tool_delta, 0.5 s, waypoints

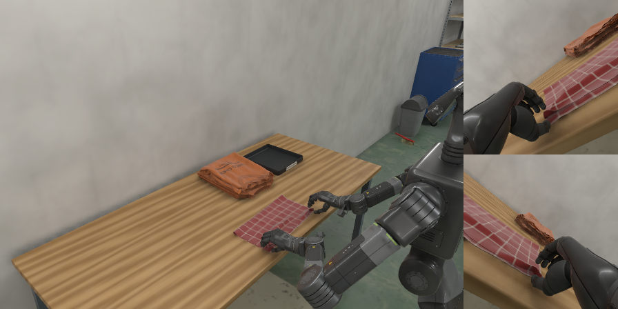R 400 961 1435, -43 83 36, -63 -56 53, 22, tips 15 28 124, 21 65 125, 4 65 125, -13 66 122, -28 68 109. L 173 963 1164, -42 83 36, 64 56 -54, 23, tips 15 -28 124, 21 -65 126, 4 -66 125, -13 -66 121, -27 -68 109. Base. Camera 992, 1 43 90, 100 -2 0

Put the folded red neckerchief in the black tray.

R498487475507500500499t500499500i500501500m500501500r500500500l500500500 L496513475493500500501t500500500i500500500m499499500r500500500l500500500 B500500500
